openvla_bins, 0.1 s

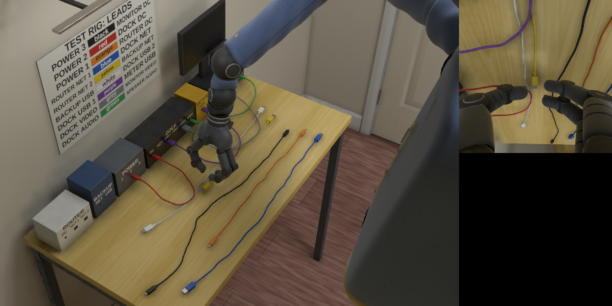R -62 63 1833, -16 84 51, 81 41 -43, 25, tips 0 -25 159, 15 23 160, -15 23 160. Base. Camera 1370, 0 -72 -69

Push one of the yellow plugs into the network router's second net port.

126 136 135 128 124 124 42 128 128 128 128 128 128 128 128 128 128 128 128
